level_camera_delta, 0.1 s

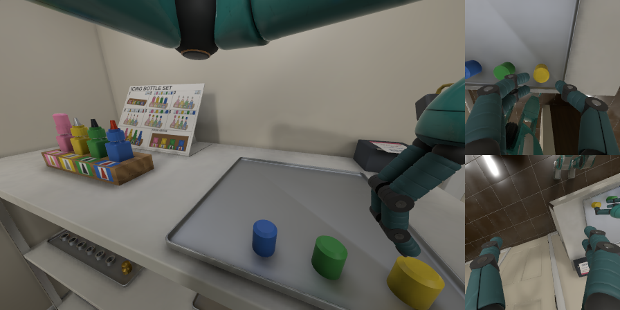R 429 -160 -66, 1 100 0, -78 0 63, 126, tips 0 -75 146, 12 74 147, -12 74 147. L 197 125 110, 0 100 0, 94 0 -35, 40, tips 0 29 146, 12 -28 147, -12 -28 147. Base. Head 39 20. Camera 207, 0 34 94, 100 0 0

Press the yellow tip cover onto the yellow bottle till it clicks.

Ri500500500m500500500 L500500500500500500501t500500500i500500500m500500500 B500500500
